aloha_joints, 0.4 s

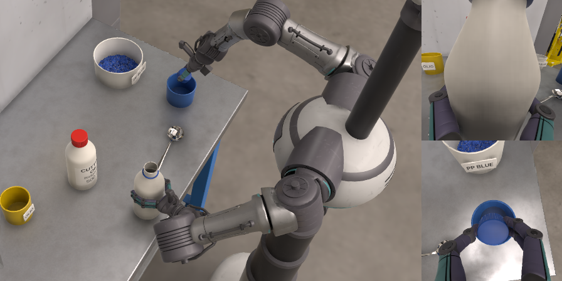R joints 111 -5 -11 84 -98 10 -162, 448 -211 103, 42 -3 -91, -7 -100 0, 28, tips 0 -19 95, 8 19 96, -8 21 96. L joints 67 38 41 103 129 -83 -131, 362 144 93, 97 -25 -7, -25 -97 0, 62, tips 0 36 95, 8 -37 96, -8 -38 97. Torso joints 479. Camera 32 814 1335, 17 -57 -81, -89 -44 13
[1.176, 0.655, 0.715, 1.805, 2.251, -1.448, -2.288, 0.75, 0.000, 0.036, 0.095, 0.008, -0.037, 0.096, -0.008, -0.038, 0.097, 1.929, -0.090, -0.201, 1.472, -1.718, 0.170, -2.826, 0.34, 0.000, -0.019, 0.095, 0.008, 0.019, 0.096, -0.008, 0.021, 0.096, 0.479]

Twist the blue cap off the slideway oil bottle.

[1.177, 0.656, 0.715, 1.808, 2.252, -1.448, -2.290, 1.00, 0.000, 0.050, 0.095, 0.008, -0.050, 0.095, -0.008, -0.050, 0.096, 1.925, -0.091, -0.208, 1.462, -1.749, 0.176, -2.791, 0.16, 0.000, 0.016, 0.071, 0.008, -0.010, 0.081, -0.008, -0.011, 0.080, 0.478]
